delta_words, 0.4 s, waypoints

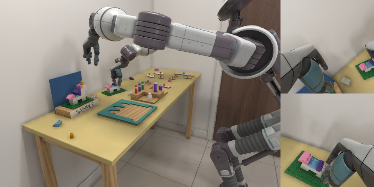R -175 396 1327, 0 100 -1, -68 1 73, 17, tips 21 32 153, 23 83 155, 9 55 78. L -292 205 1129, -1 100 0, 77 0 -64, 26, tips 21 -26 153, 22 -90 155, 9 -54 93. Base. Camera 461, 0 34 94, 100 1 0

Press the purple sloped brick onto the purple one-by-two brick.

R right 14 up 39 away 41 open 12t500492500i498509500m500498511 L down 1 tipaway 0t500500500i499500500m500500500 B500500500
